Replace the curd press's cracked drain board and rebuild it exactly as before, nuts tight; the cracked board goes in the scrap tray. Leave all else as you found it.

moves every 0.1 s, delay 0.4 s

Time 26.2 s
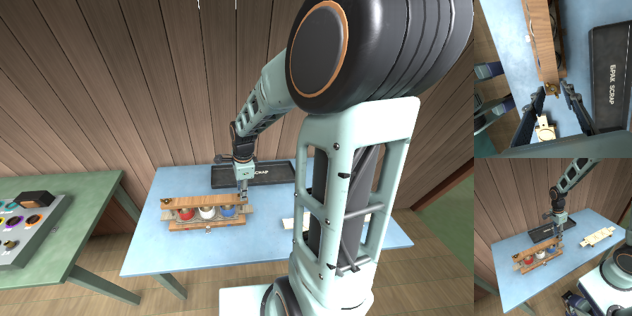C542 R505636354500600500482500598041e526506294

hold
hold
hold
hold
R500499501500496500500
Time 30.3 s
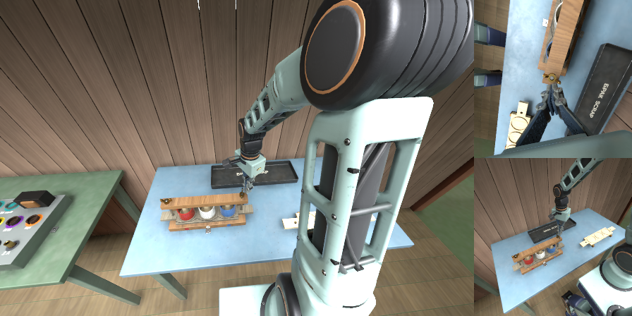C542 R510634359500600500456500590000e528507296

R484500490500550500500
R488500486500550500500
R493500483500550500500
R498500482500550500500
R503500484500547500500
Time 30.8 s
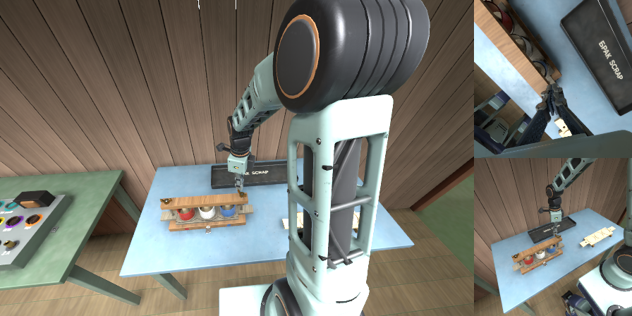C542 R501634360500600500545500589000e522507296

R507500487500541500500
R508500490500534500500
R507499494500526500500
R505497497500516500500
R502494500500506500540
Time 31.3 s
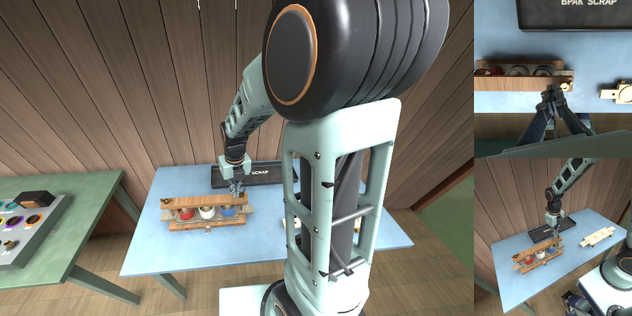C542 R499634351500600500598500520000e520505289

R503490507500501500540
R507488514500499500540
R508491514499499500536
R506497509
R504500505
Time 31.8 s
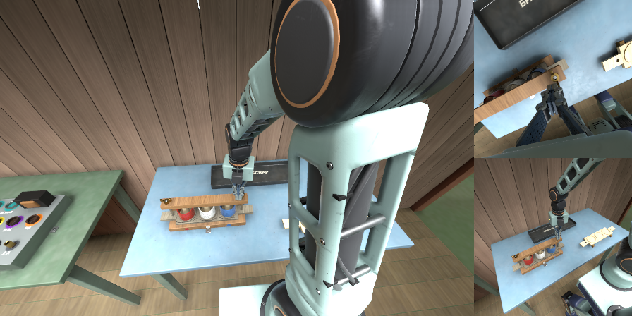C542 R502633349500600500599500487000e521504287

hold
hold
hold
hold
R500501500
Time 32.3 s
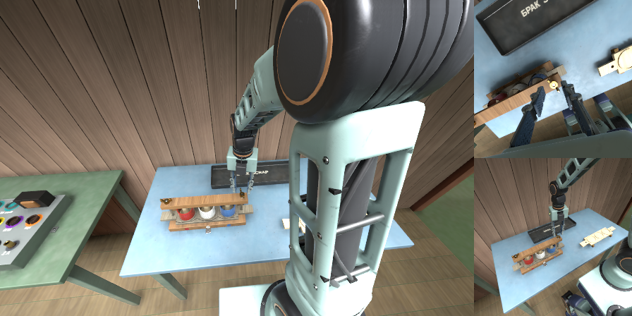C542 R505630354500600500599500488041e522505288

R500503500500499500500
R500507500500496500500
R500510500500494500500
R501513500500494500500
R501514500500495500500
R501510500
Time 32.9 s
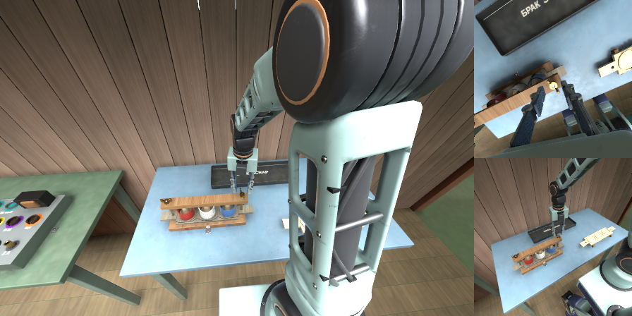C542 R505630354500600500599500489041e522505289

R500506500
hold
hold
R500500500501500500460
R500500500500500500460
